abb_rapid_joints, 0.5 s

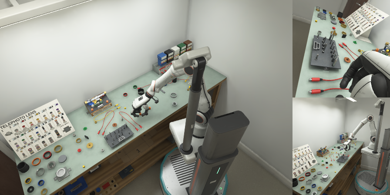R joints -35 11 132 62 42 -117, 334 375 889, -15 7 -99, 13 99 5, 7, tips 24 46 154, 26 87 157, 9 62 105, -14 57 94, -30 56 84. Torso joints 513. Base. Camera -634 518 2110, 68 -15 -72, -28 -96 -7
MoveAbsJ [-34.9,11.5,131.9,62.0,41.8,-116.8], vmax, fine, tool0;
g_MoveTo 6.5;
Set_thumb [24.2,46.4,154.5];
Set_index [25.6,86.8,157.0];
Set_middle [8.8,61.6,105.1];
Set_ring [-13.8,57.2,93.5];
Set_little [-30.1,55.6,84.3];
Set_torso [513.0];
Set_base [0.0,0.0,0.0];

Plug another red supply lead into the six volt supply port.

MoveAbsJ [-39.9,18.0,131.7,71.6,40.8,-129.9], vmax, fine, tool0;
Set_thumb [24.2,46.5,154.5];
Set_index [25.5,86.6,156.9];
Set_middle [8.7,62.2,105.0];
Set_ring [-13.8,57.2,93.7];
Set_little [-30.0,55.2,84.8];
Set_base [0.0,0.1,0.0];
